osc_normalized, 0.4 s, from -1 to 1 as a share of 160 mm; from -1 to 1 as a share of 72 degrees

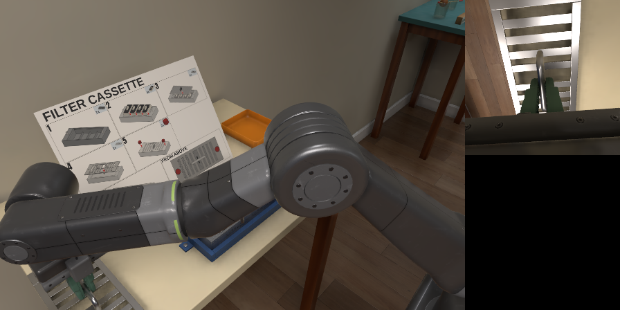R 604 456 915, 0 0 -100, -4 -100 0, 9. Base. Camera 155 560 1496, 54 -59 -60, -74 -67 0

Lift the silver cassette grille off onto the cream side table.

[-0.001, 0.003, -0.017, 0.000, 0.000, 0.000, 1.00, 0.000, 0.000, 0.000]
